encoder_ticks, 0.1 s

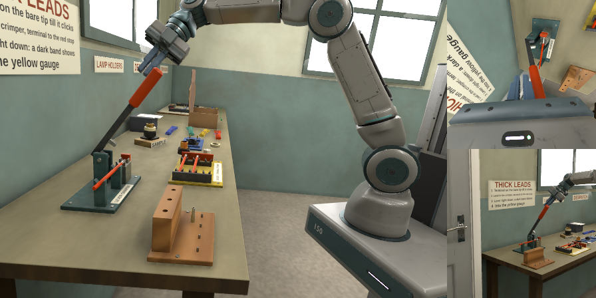R joints 42 26 5 69 37 68 53, 623 -283 304, 60 27 -75, -80 25 -55, 6. Torso joints 386. Base. Camera 668 482 312, -33 -91 -26, -94 32 10
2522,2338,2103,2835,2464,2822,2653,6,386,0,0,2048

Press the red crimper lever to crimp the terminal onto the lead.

2476,2314,2095,2837,2428,2831,2721,0,386,0,0,2048
